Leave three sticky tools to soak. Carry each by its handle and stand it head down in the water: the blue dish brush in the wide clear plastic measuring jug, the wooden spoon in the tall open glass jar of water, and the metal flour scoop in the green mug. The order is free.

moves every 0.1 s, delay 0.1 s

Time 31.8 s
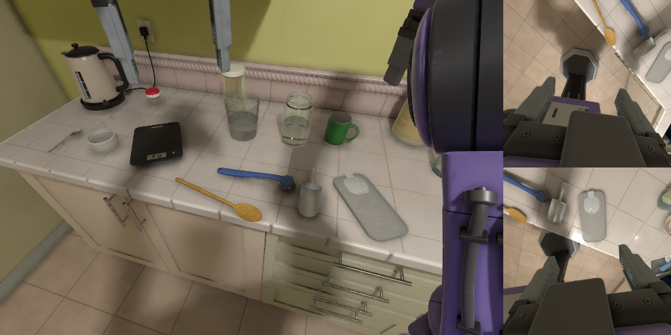C544 R574545354500600500595500532094e536512282 L480529322500600500595500532094e450515255 E481544

hold
E500491
E500470
E500449
E500443
E500457
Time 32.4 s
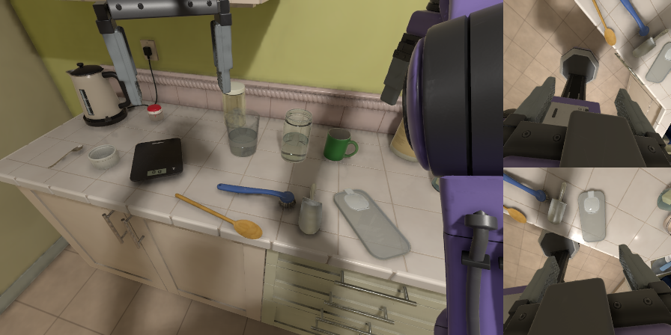C539 R574547353500600500595500532094e536514281 L480531321500600500595500532094e450517254 E481539

hold
hold
hold
hold
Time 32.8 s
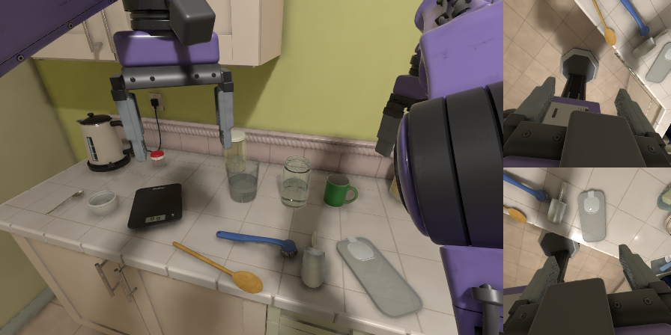C530 R574550352500600500595500532094e536517280 L480534320500600500595500532094e450520253 E481531

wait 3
R499501501
R496505502498499499500
R492511505495498497500e499503505
R487518508493496495500e498505509
R481525512490494493500e498506512
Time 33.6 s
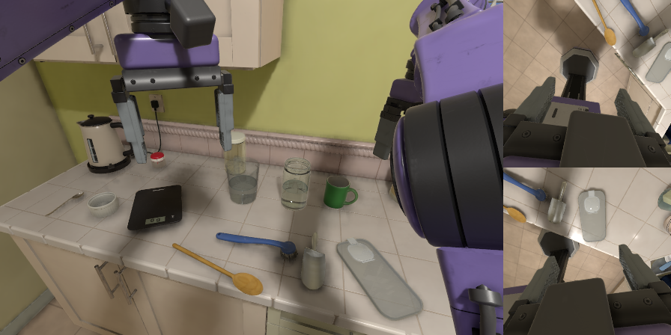C530 R573551353501600498594500533094e536517281 L480534320500600500595500532094e450520253 E481530

R476532514488492492500e496509515
R470539516487490490500e495511518
R465545516486489489500e494514521
R460550517485487488500e494516523
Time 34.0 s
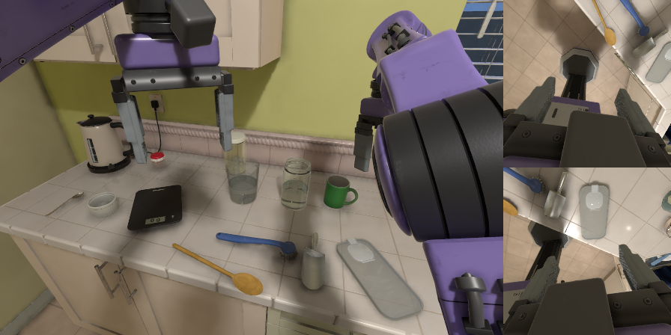C530 R566561357510599486591496541094e535520286 L480534320500600500595500532094e450520253 E481530

R454554516485485487500e493518525
R449557515486482487500e493520525
R444559513488480488500e492523525
R439560510490479489500e492525525
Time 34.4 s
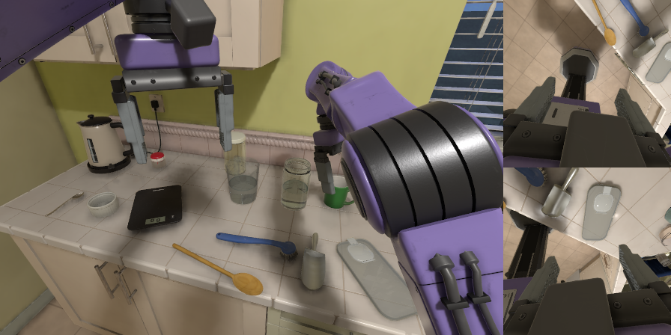C530 R552578362528592473583492556094e533525293 L480534320500600500595500532094e450520253 E481530

R434561507492478491500e492527524
R430559504495477493500e492528524
R425557501497477497500e492529522
R422552497500478500500e493529521
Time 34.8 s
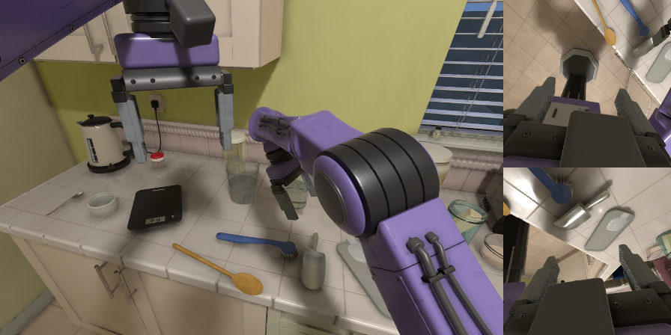C530 R532597365545585472565490575094e530534302 L480534320500600500595500532094e451520253 E481530

R420547494501480504500e494530519
R420540491503482508500e495529518
R421533490504485511500e496529516
R424525490505488514500e497527514
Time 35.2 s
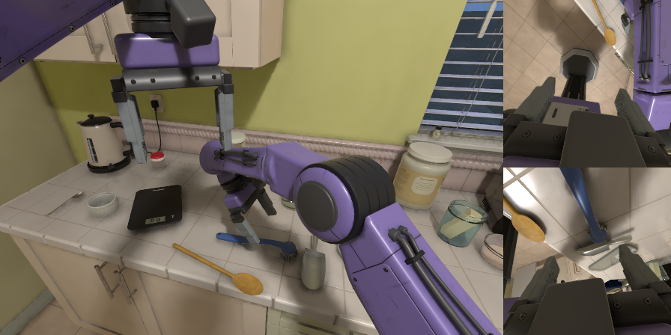C530 R506614364549585484546491588094e528544308 L480534320500600500595500532094e451520253 E481530

R428518491506491516500e498526513
R433511492506495518500e499525513
R439505495506498518500e501524511
R447501497505501518500e501523510
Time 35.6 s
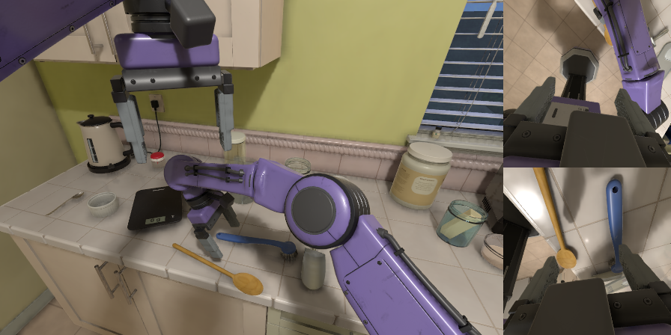C530 R482621361537593494536491593094e526553313 L480534320500600500595500532094e451520253 E481530

R454498500504503517500e502522508
R462495503503505517500e503519508
R469494505503506515500e503517507
R475494506502506514500e503514506
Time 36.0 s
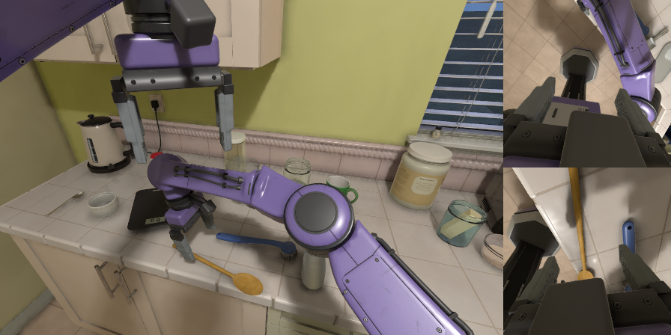C530 R466621361518598498540494591094e526561316 L480534320500600500595500532094e450520253 E481530

R481494506502506511500e503513505
R486495506501506509500e502511504
R490496506501505507500e502508503
R494498505500504505500
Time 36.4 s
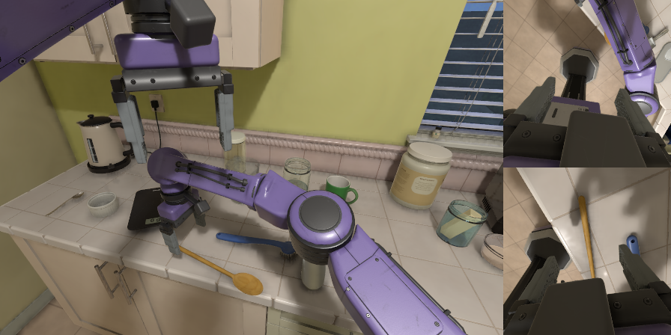C530 R459619363505600500547498588094e527565317 L480534320500600500595500532094e450520253 E481530

R496498503
hold
hold
hold
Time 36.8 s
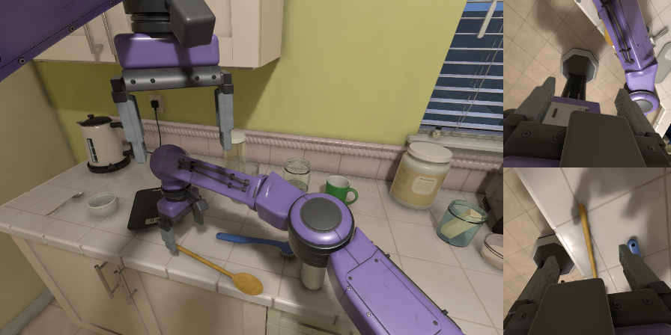C530 R457618364500600500550500587094e527566317 L480534320500600500595500532094e450520253 E481530

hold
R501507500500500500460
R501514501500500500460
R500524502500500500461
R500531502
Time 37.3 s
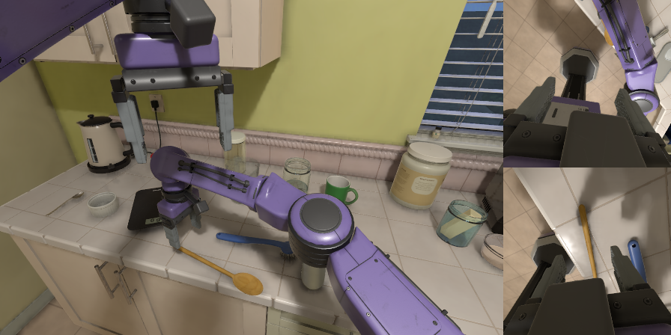C530 R458620364500600500550500587056e527567318 L480534320500600500595500532094e451520253 E481530

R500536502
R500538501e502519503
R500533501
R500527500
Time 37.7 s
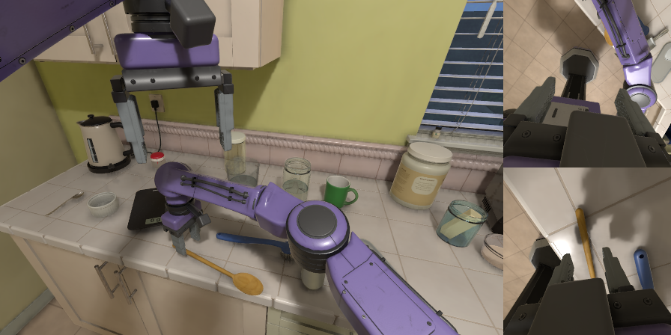C530 R458629365500600500550500587047e527571318 L480534320500600500595500532094e451520253 E481530

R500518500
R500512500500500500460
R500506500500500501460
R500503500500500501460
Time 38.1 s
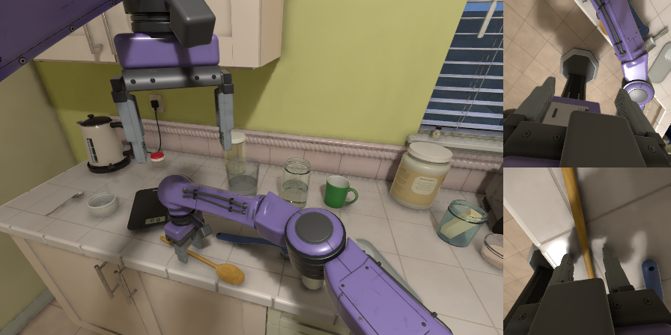C530 R458638365500600500550500587041e527575319 L480534320500600500595500532094e451520253 E481530

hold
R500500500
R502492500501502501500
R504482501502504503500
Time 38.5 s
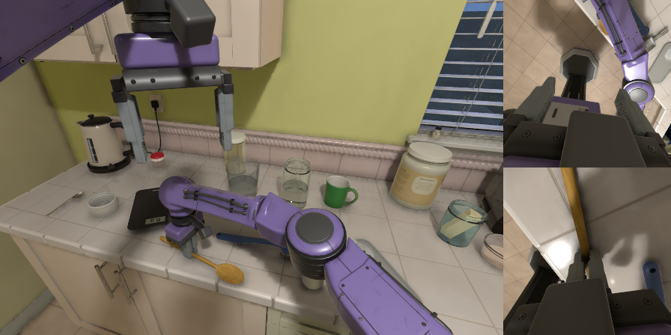C530 R458638365500600500550500587011e527575319 L480534320500600500595500532094e451520253 E481530

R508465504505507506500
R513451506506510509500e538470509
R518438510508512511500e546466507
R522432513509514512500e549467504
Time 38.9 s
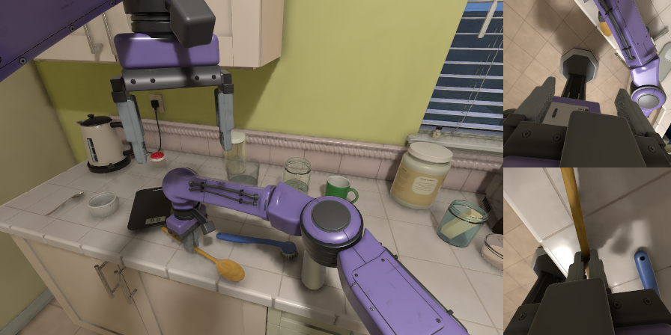C530 R460630366494600505555499583011e535569321 L480534320500600500595500532094e451520253 E481530

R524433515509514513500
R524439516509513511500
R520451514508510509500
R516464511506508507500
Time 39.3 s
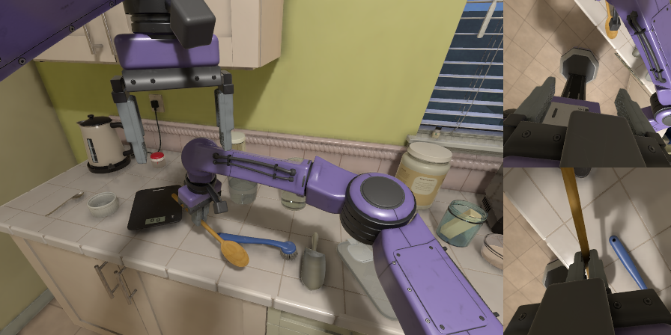C530 R467608371482597517568500574011e550559322 L480534320500600500595500532094e450520253 E481530

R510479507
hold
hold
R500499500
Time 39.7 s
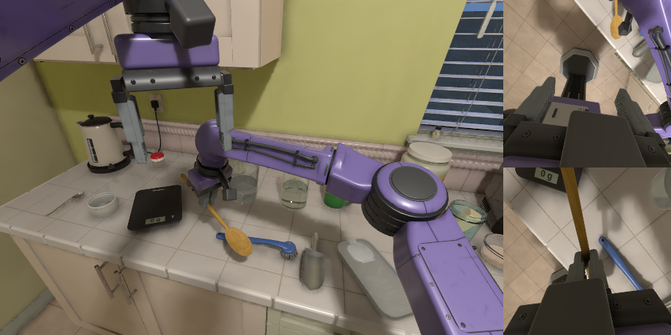C530 R471599374478595523572500569011e556554321 L480534320500600500595500532094e450520253 E481530

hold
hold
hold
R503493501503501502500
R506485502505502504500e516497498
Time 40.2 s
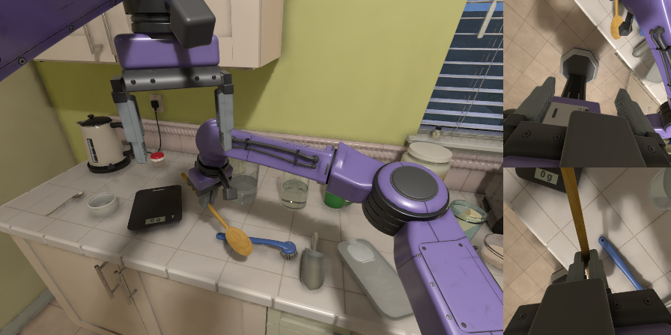C530 R471599374478595523573500569011e557554321 L480534320500600500595500532094e450520253 E481530

R512473503509504508500e528494496
R517463505513505511500e537492494
R524454509517507514500e546491490
R530448512519508516500e551492487
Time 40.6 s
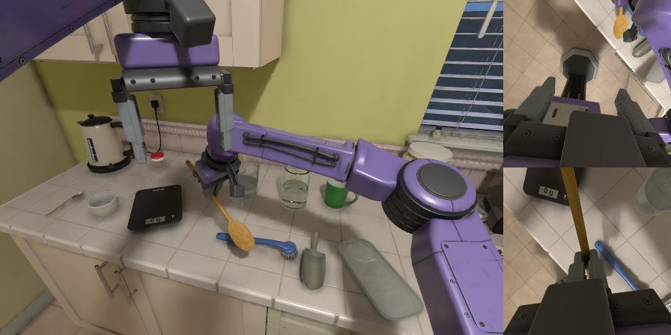C530 R475590375471589534576500565011e564552319 L480534320500600500595500532094e451520253 E481530

R536446515521509516500e553496484
R540447518522509516500e553501482
R544450521523509516500e551507482
R547453525523509515500
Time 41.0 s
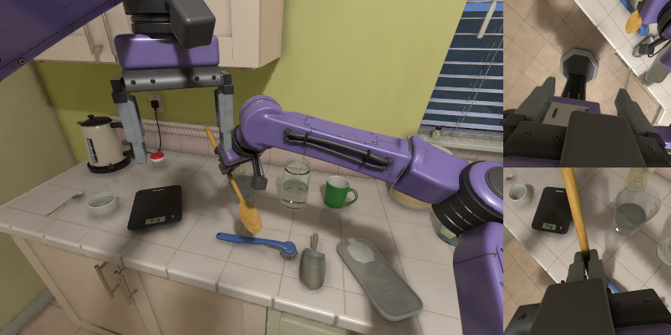C530 R487573380461572557582499557011e581551315 L480534320500600500595500532094e450520253 E481530

R550457528523510514500
R552460531523510514500
R553466535523510512500
R554470539522510511500
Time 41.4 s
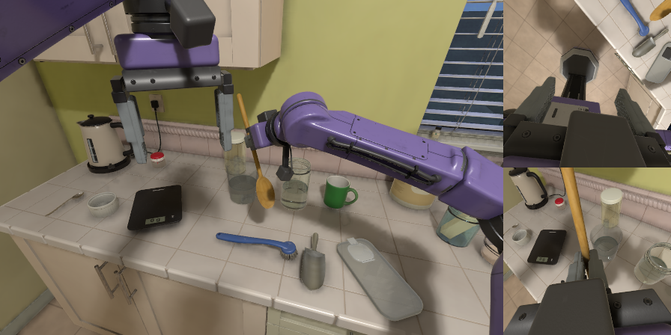C530 R503559389458547577588499548011e595554309 L480534320500600500595500532094e450520253 E481530

R554475545520510509500e522521491
R553480549519510508500
R551485553517509507500
R549489556515508506500
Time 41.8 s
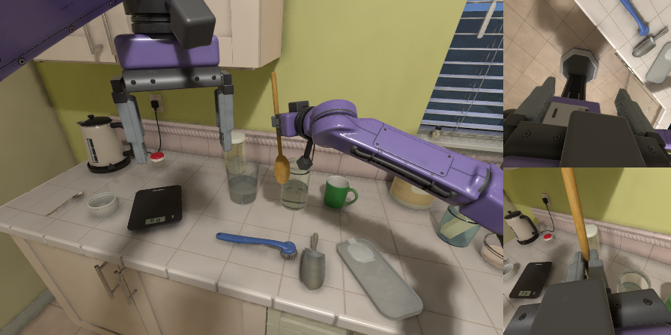C530 R520551404464524590593499538011e603561305 L480534320500600500595500532094e450520253 E481530

R544492554511507504500
R538495550509506503500
R529497540506505502500
R521499531
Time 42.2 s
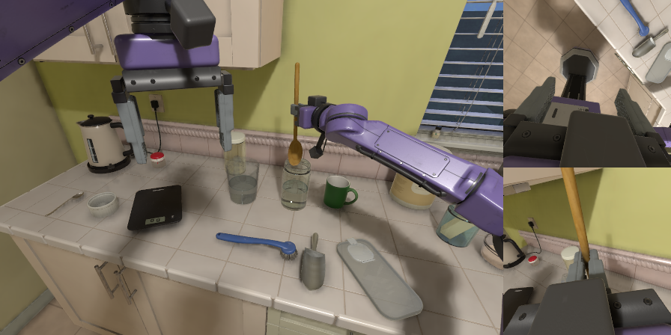C530 R534549421470511595595499531011e603563306 L480534320500600500595500532094e450520252 E481530

R512499519502502501500
hold
hold
hold
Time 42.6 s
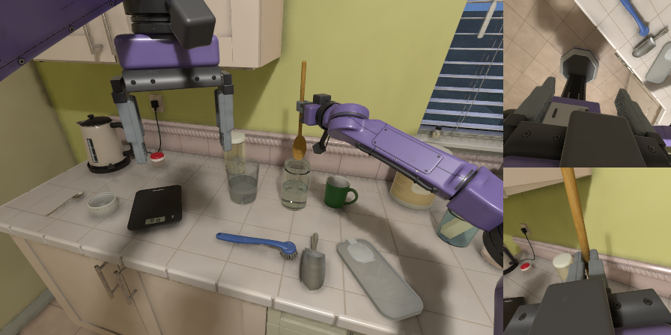C530 R539549427472508596596500529011e601564308 L480534320500600500595500532094e450520252 E481530

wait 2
R500507500
R500515500
R500528500
R500538500499500499500
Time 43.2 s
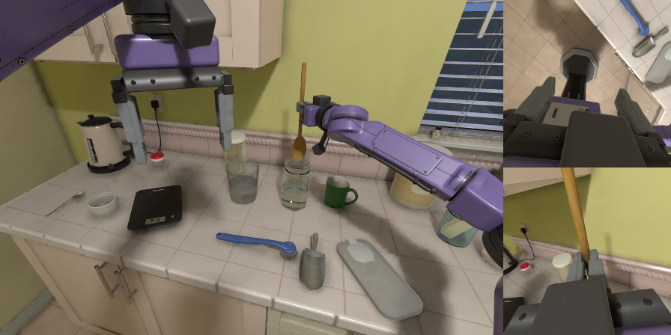C530 R539550428472508596596500528011e602564308 L480534320500600500595500532094e450520253 E481530

R499549500498500499500
R500556500496500499500
R499561500494500499500
R500561500493500498500
